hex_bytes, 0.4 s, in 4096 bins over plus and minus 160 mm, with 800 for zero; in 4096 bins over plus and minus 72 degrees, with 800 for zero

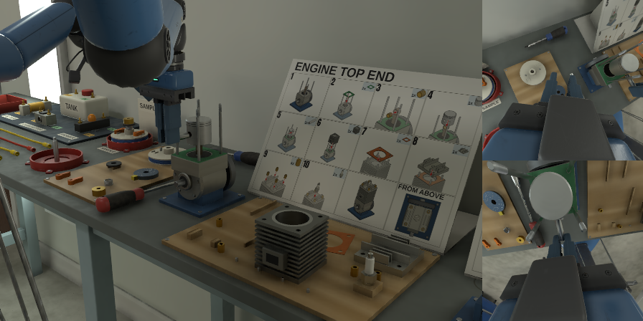R -134 269 956, 0 100 0, 75 0 -66, 9. L -199 225 1154, 65 74 15, 23 0 -97, 24. Base. Camera 415, 0 31 95, 100 0 0

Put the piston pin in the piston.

8617F97FE800800800FFF800800800800800800BF7800800800
